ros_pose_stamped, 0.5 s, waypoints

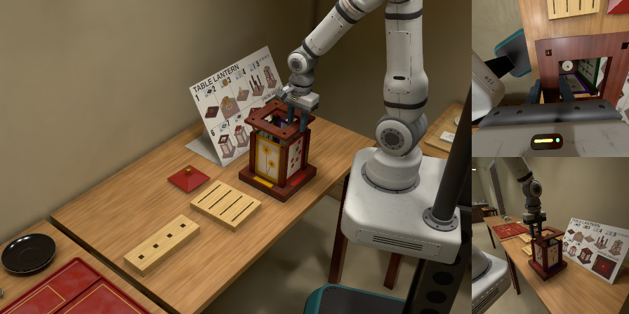R 356 -105 246, 1 1 -100, 92 -40 0, 34. Base. Camera 150 1284 1193, 22 -76 -61, -96 -28 0
pose: {position: {x: 0.3562, y: -0.1048, z: 0.2458}, orientation: {x: -0.836, y: -0.549, z: -0.005, w: 0.001}}
gripper: {position: 0.0344}
base: {forward: 0.0000, left: 0.0000, turn_left: 0.000}

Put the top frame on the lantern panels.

pose: {position: {x: 0.3517, y: -0.1102, z: 0.2376}, orientation: {x: -0.835, y: -0.550, z: -0.002, w: -0.001}}
gripper: {position: 0.0243}
base: {forward: -0.0002, left: 0.0000, turn_left: 0.001}
